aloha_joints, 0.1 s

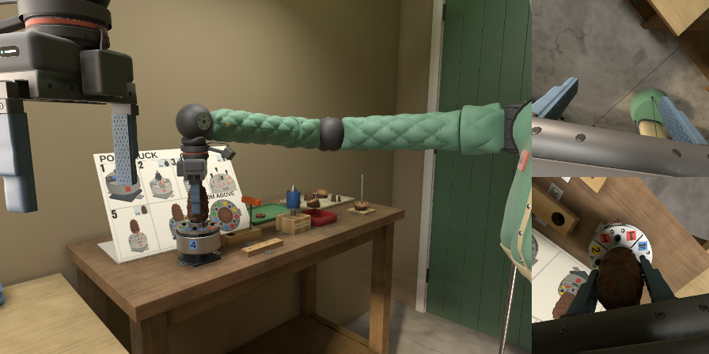R joints 87 19 -82 81 -94 95 39, 874 42 140, 0 1 -100, -39 92 1, 54. L joints -23 122 20 100 117 -79 20, 705 567 294, 0 0 -100, 0 -100 0, 110. Torso joints 636. Base. Camera 447 827 350, 30 -94 -16, -95 -30 -1
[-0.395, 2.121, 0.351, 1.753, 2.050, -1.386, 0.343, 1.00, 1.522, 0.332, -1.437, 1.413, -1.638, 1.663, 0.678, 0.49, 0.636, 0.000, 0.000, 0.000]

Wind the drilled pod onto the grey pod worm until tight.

[-0.396, 2.120, 0.350, 1.755, 2.048, -1.382, 0.344, 1.00, 1.515, 0.332, -1.433, 1.419, -1.652, 1.672, 1.188, 0.40, 0.638, 0.000, 0.000, 0.000]
